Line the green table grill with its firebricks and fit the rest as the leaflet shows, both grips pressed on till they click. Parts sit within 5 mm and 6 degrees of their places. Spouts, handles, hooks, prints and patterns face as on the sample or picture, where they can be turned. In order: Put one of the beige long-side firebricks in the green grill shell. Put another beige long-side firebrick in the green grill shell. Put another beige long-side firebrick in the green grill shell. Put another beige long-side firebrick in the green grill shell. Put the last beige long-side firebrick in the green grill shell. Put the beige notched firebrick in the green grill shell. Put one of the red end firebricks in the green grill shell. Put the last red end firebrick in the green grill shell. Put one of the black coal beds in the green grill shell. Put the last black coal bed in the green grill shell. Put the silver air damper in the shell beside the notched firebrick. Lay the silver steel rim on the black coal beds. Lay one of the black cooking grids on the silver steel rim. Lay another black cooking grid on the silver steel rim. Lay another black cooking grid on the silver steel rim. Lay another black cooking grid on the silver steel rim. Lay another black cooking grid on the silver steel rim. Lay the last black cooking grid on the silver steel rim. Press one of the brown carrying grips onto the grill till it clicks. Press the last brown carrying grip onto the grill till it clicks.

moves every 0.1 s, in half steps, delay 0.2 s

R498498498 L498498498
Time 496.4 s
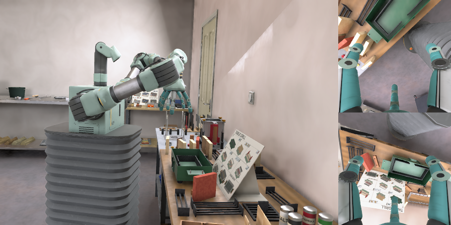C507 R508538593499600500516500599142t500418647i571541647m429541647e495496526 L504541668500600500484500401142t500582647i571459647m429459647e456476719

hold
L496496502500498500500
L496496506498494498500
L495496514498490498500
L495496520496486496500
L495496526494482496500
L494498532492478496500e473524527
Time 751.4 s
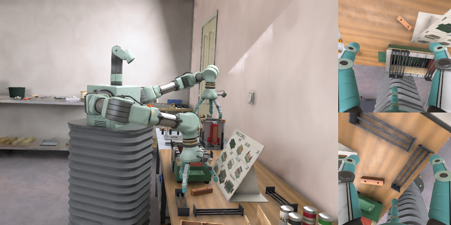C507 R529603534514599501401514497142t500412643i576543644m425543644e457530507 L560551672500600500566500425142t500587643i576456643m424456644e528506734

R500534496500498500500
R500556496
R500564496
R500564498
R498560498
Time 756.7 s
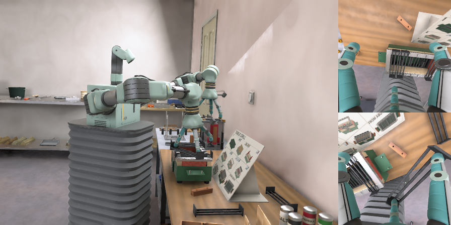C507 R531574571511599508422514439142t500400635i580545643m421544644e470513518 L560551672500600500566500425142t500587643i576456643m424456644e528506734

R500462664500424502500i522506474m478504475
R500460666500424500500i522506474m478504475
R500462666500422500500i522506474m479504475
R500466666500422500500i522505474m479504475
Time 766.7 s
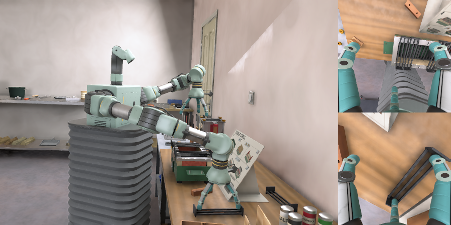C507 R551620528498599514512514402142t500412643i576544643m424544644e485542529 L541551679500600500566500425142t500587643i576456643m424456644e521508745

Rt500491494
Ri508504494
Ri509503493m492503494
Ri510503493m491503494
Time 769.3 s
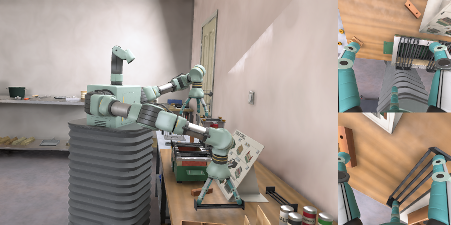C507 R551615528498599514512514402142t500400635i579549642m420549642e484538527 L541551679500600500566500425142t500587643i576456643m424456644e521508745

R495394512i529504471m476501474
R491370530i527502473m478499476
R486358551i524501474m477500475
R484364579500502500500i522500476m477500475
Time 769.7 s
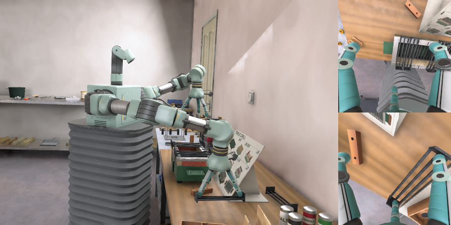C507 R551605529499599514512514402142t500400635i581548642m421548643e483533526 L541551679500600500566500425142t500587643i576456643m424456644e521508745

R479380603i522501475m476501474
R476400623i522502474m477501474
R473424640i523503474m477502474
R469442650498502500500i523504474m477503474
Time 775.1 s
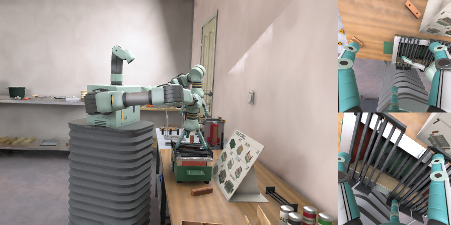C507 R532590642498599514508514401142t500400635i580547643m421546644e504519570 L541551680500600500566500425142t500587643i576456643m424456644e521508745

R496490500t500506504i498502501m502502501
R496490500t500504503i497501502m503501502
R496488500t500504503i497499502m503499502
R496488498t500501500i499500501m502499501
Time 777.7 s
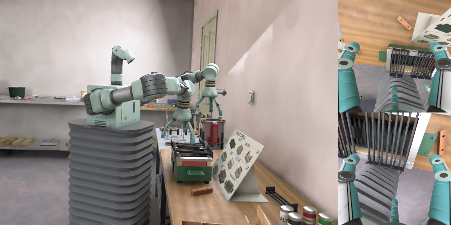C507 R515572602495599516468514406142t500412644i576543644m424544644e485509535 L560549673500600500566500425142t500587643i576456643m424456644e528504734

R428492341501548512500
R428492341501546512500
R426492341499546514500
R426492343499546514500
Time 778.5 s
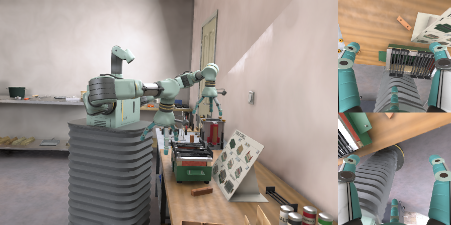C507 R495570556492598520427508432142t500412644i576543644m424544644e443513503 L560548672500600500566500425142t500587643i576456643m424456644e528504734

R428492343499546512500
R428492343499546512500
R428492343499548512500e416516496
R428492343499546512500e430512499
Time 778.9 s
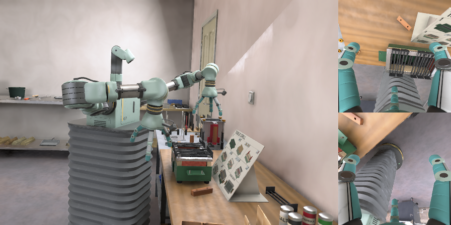C507 R483569529491597523411503455142t500412644i576543644m424544644e422517498 L560548672500600500566500425142t500587643i576456643m424456644e528504734

R428490343499546512500
R428490343499546512500
R428490343499546512500
R428490341499546512500
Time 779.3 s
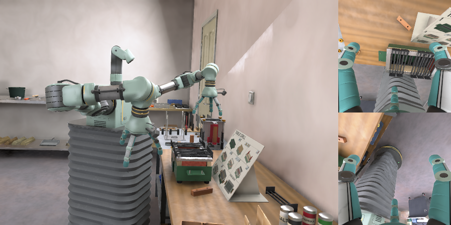C507 R472568504491596526402497478142t500412644i576543644m424544644e408520498 L560548672500600500566500425142t500587643i576456643m424456644e528504734

R428490341499546512500
R430490345499546514500
R433488351499544512500
R440488371497538512500
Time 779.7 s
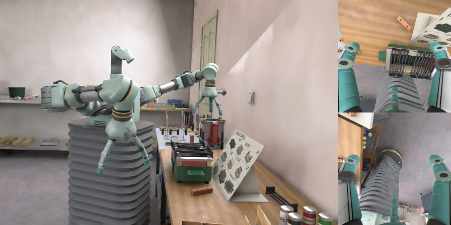C507 R462568483492595529400492500142t500412644i576543644m424544644e404521498 L560548672500600500566500425142t500587643i576456643m424456644e528504733

R451488396496530510500
R469490431496520506500
R484490463
hold
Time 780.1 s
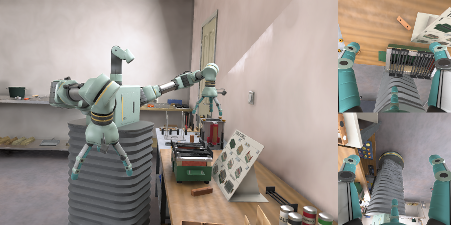C507 R452567460493595531404485523142t500412644i576543644m424544644e412517498 L560548672500600500566500425142t500587643i576456643m424456644e528504733

L498498504
hold
R498496502
hold
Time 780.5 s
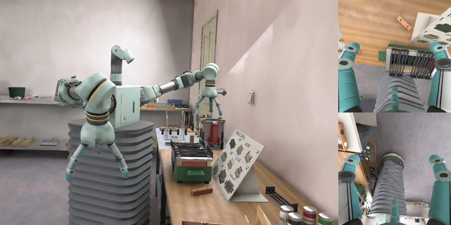C507 R451566457493595531405485526142t500412644i576543644m424544644e416516498 L560548672500600500566500425142t500587643i576456643m424456644e528504734

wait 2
R500496508 L500498504
L500498506
hold
R498494506
hold
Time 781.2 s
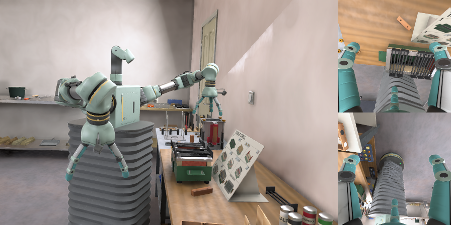C507 R451566457493595530405485526142t500412644i576543644m424544644e416516498 L560548672500600500566500425142t500587643i576456643m424456644e528504734

hold
hold
hold
B499498503
B498495509
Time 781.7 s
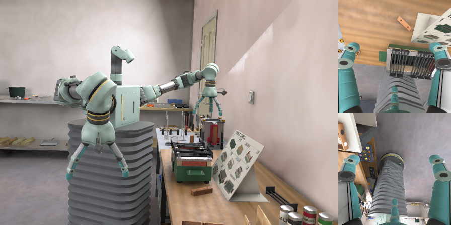C507 R451566457493595530405485526142t500412644i576543644m424544644e416516498 L560548673500600500566500425142t500587643i576456643m424456644e528504734

B497491517
B496487525
B495482532
B493478539
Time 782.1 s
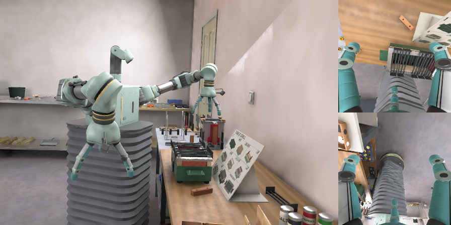C507 R456566456492595530404485523142t500412644i576543644m424544644e418516496 L557549675500600500568500427142t500587643i576456643m424456644e524504735

B492474545
B492471551
B491468558
B490465564
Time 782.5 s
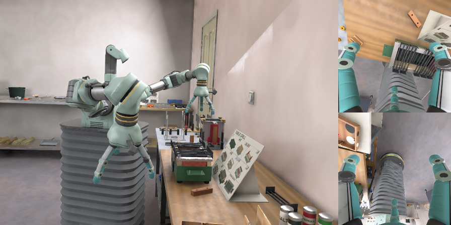C507 R471566453489595529402485512142t500412644i576543644m424544644e428516489 L547548682500600500576500435142t500587643i576456643m424456644e508504738

B489462569
B489459573
B489457577
L498498498 B488455580
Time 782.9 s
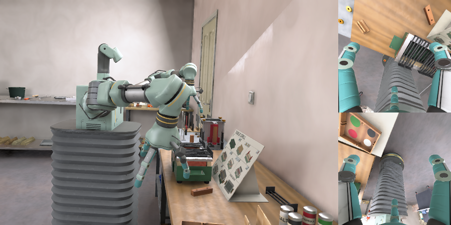C507 R497566453483595526401485493142t500412644i576543644m424544644e448516480 L528549692500600500587500451142t500587643i576456643m424456644e481504739

B488454583
B488452586
B488451587
B487450588
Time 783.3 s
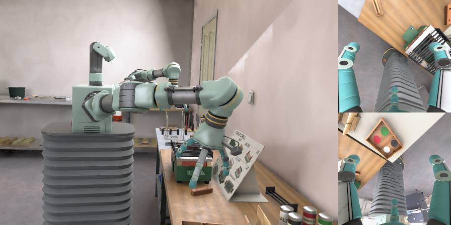C507 R529566458478595522406485470142t500412644i576543644m424544644e474516474 L503548698500600500596500472142t500587643i576456643m424456644e448505733

B487451588
B487451588
B488451587
B488452585
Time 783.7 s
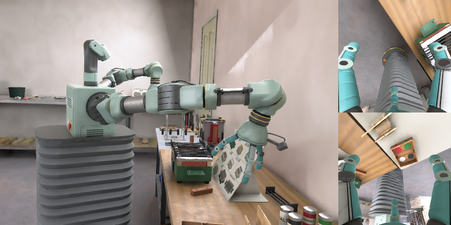C507 R561566472473595515416485447142t500412644i576543644m424544644e504516474 L476548698500600500600500498142t500587643i576456643m424456644e413505718

B488454583
B488456580
B489457577
B489459572
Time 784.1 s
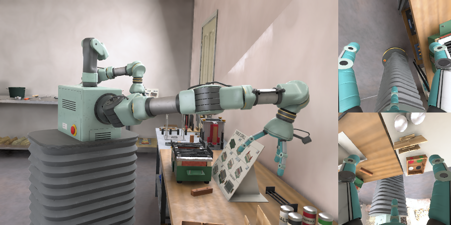C507 R584566491470595509430485431142t500412644i576543644m424544644e532516481 L453548693500600500598500519142t500587643i576456643m424456644e384505696

B490462567
B490466562
B491469557
B492472551
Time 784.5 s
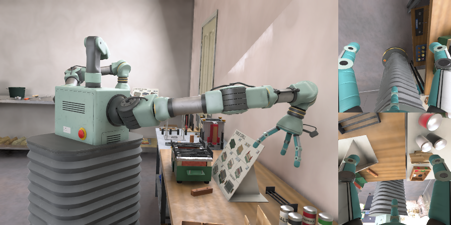C507 R605566515469595502448485416142t500412644i576543644m424544644e554516493 L430548681500600500591500541142t500587643i576456643m424456644e364505671

R494496500 B493475544
B494479538
B495483531
B496487523
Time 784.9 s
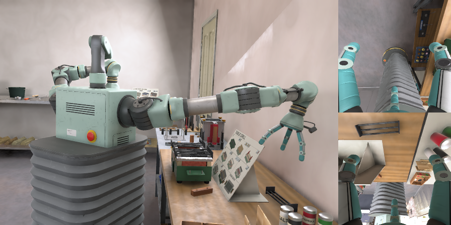C507 R614566533469595498460485410142t500412644i576543644m424544644e568516503 L417548672500600500584500554142t500587643i576456643m424456644e353505651

B497492515
B498496508
hold
hold
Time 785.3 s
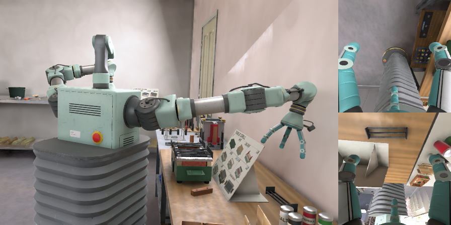C507 R618566541469595496466485407142t500412644i576543644m424544644e574516509 L413548668500600500581500559142t500587643i576456643m424456644e349505641

hold
hold
R498494496
R498476494
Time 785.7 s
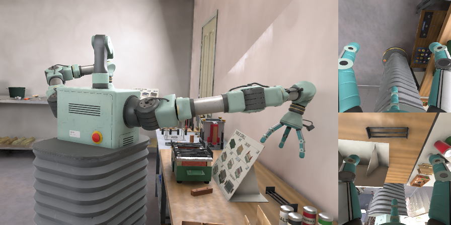C507 R617566541469595496466485407142t500412644i576543644m424544644e574516510 L412549668500600500581500559142t500587643i576456643m424456644e348505641

R498452490500502500500
R497418486
R497404482500504498500
R497444482
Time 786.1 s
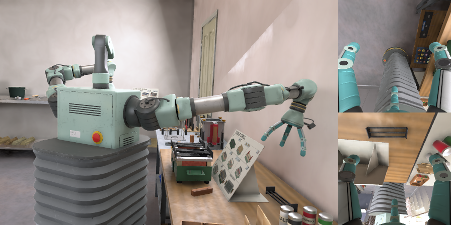C507 R618563540469595496466485407142t500412644i576543644m424544644e574515510 L412548668500600500581500559142t500587643i576456643m424456644e349504641

R497506486
R498560490
R498588494
R498596496
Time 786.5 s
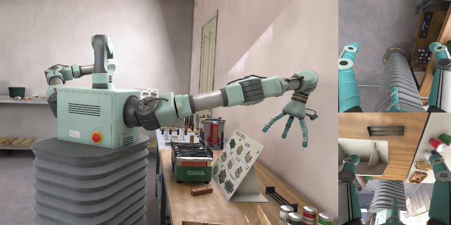C507 R618556538470595496464485408142t500412644i576543644m424544644e572509511 L412549668500600500581500559142t500587643i576456643m424456644e348504641

R496596498500502500500
R496594498
R496594500
R496596498
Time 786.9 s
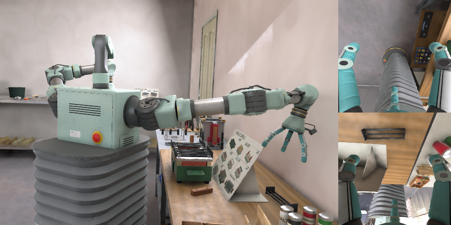C507 R618571538469595496464484408142t500412644i576543644m424544644e574518507 L413548668500600500581500559142t500587643i576456643m424456644e349504641

R496596500
R496596498
R498594498
R498584498
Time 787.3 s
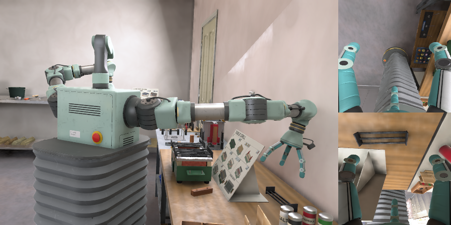C507 R618586538469595496464484408142t500412644i576543644m424544644e575525505 L412548668500600500581500559142t500587643i576456643m424456644e348505641

R498570498
R496546500
hold
hold
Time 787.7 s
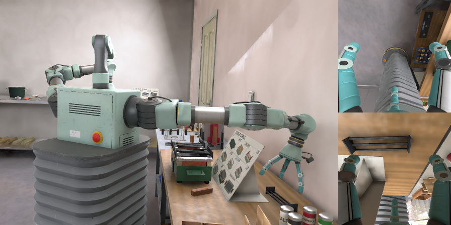C507 R618600538469595496464484408142t500412644i576543644m424544644e575531506 L412548668500600500581500559142t500587643i576456643m424456644e349504641

hold
hold
R491506514500498500500
R486516531
R478526549500496500500
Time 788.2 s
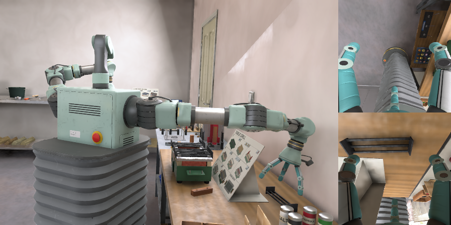C507 R618602538469595496463485408142t500412644i576543644m424544644e575532506 L412548668500600500581500559142t500587643i576456643m424456644e348504641

R477532555
R478538547
R484542533
R491546516
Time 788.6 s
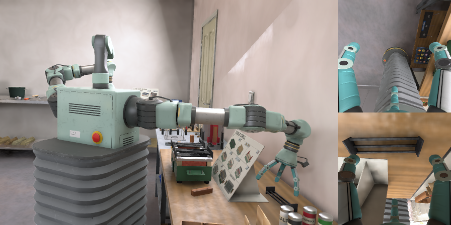C507 R616605542469595496465484408142t500412644i576543644m424544644e576534510 L412548668500600500581500559142t500587643i576456643m424456644e349504641

R494548508
R496548502
R496544498
R496530498
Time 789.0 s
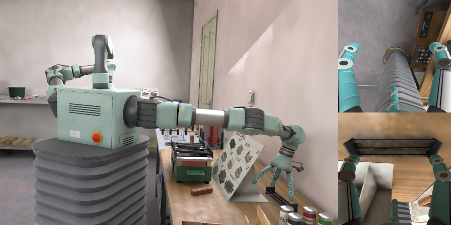C507 R614613548469595495465484408142t500412644i576543644m424544644e576537513 L412548668500600500581500559142t500587643i576456643m424456644e349504641

R496516500t500498498i502502498m498501498
Rt500491493i508505493m492504493
Rt500491494m492504494
Rt500494496
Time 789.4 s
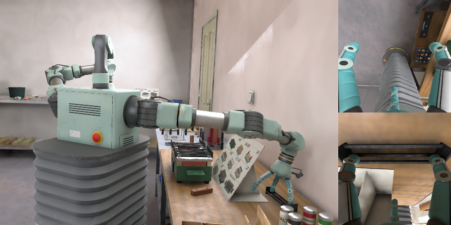C507 R614619548469595495465484408142t500412644i576543644m424544644e576540515 L412548668500600500581500559142t500587643i576456643m424456644e349504641

Ri505503496
Rt500497498i505504496m499501499
Rt500496498i506505496
R498496498500498500500t500496498i506506496
Rt500495497i506507495
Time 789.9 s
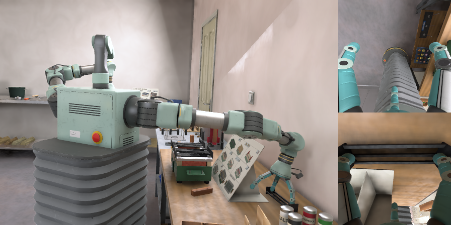C507 R614620548469595496465485408142t500406639i581545639m416548637e576540515 L412548668500600500581500559142t500587643i576456643m424456644e348504641

Rt500494496i506507494
R496498498500500500500i507508494
Rt500493495i508508493
Ri508509493
R496498498t500492495i508510492
R496496498t500491495i509510492
R496486498i509511492
R496476498t500490495i510512491
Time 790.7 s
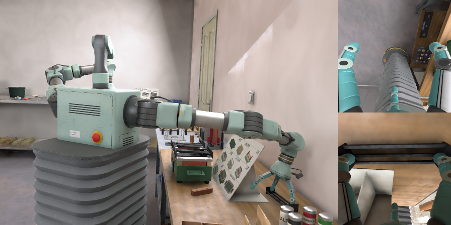C507 R614620548469595495466485407142t500406638i581545639m416548637e576540515 L412548668500600500581500559142t500587643i576456643m424456644e349504641

R496462498t500490494
R496456500t500489493i510513489
R496464500i511513489
Rt500488493i511514488
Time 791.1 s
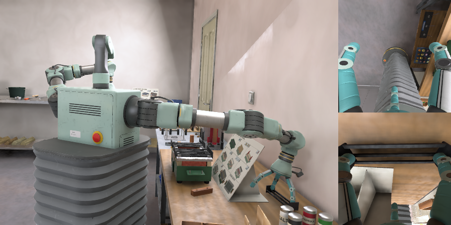C507 R614617548469595495466484407142t500406639i581545640m416548637e576539514 L413548668500600500581500559142t500587643i576456643m424456644e349504641

Rt500488493i512515488
Rt500488492i513515487
Ri514516486
Rt500487491i514517486
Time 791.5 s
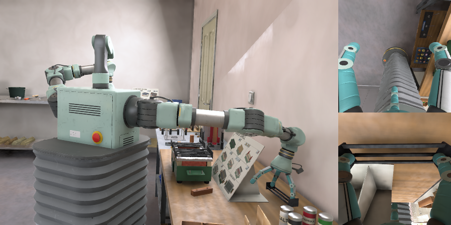C507 R614614548469595495466484407142t500405639i581545640m416548637e576537513 L412548668500600500581500559142t500587643i576456643m424456644e348504641

R498490496i514517485
R505480484t500486490i514517484
R512466467t500485490i515518484
R522440453t500485489i516518483
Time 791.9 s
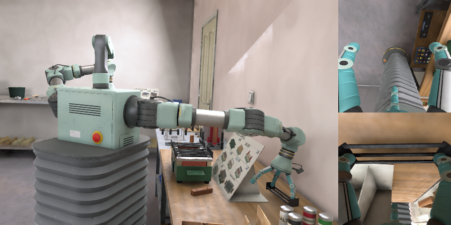C507 R614614548469595495466484407142t500406639i581545639m416548637e576537513 L412548668500600500581500559142t500587643i576456643m424456644e348504641

R523414449t500484489i516519482 L496498498
R516380461i516519482
R507354476i517520481
R500334490
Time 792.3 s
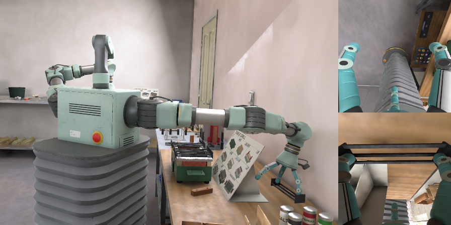C507 R618605542469595496466484407142t500406638i581545639m416548637e576535510 L412548668500600500581500559142t500587643i576456643m424456644e348504641

R496326500i518521480
R489326513500494500500t500483488i518521479
R481328527500490500500i519521477
R466336550500482500500i519522475
